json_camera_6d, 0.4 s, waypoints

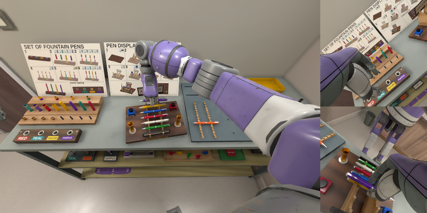R -32 -32 617, -1 50 87, 9 86 -50, 8, tips 15 35 125, 24 58 125, 7 58 125, -10 42 58. L -501 50 381, 0 64 77, -16 76 -64, 28, tips 15 -25 124, 24 -68 125, 6 -68 125, -10 -40 66. Base. Head -21 50. Camera 590, 0 -64 -77
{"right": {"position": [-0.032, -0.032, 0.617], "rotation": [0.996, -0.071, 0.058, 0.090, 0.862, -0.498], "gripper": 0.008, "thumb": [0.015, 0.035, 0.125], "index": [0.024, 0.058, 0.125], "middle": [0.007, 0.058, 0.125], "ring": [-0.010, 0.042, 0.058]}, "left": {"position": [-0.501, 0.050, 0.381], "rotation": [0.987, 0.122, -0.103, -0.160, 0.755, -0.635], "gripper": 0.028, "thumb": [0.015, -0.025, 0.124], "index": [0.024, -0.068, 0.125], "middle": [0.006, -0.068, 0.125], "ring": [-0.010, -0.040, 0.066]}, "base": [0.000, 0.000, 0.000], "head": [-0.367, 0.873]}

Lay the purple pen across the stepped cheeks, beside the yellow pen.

{"right": {"position": [-0.037, -0.034, 0.621], "rotation": [0.987, -0.126, 0.102, 0.160, 0.859, -0.487], "gripper": 0.000, "thumb": [0.016, 0.041, 0.123], "index": [0.023, 0.055, 0.125], "middle": [0.006, 0.055, 0.124], "ring": [-0.010, 0.042, 0.058]}, "left": {"position": [-0.500, 0.049, 0.380], "rotation": [0.986, 0.126, -0.105, -0.164, 0.754, -0.636], "gripper": 0.028, "thumb": [0.015, -0.025, 0.124], "index": [0.024, -0.068, 0.125], "middle": [0.006, -0.069, 0.125], "ring": [-0.010, -0.040, 0.066]}, "base": [0.000, 0.000, 0.000], "head": [-0.366, 0.871]}
